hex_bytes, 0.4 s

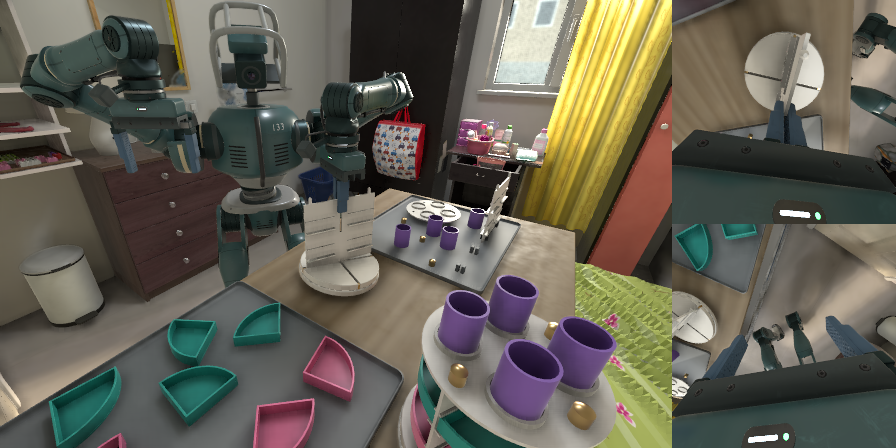R -332 172 571, 0 100 1, -100 0 -5, 110. L 14 260 593, 1 100 0, -44 0 90, 4. Base. Camera 1240, 1 46 89, 100 -2 0

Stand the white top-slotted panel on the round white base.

80080080080080080000080580783A800800800FED800800800
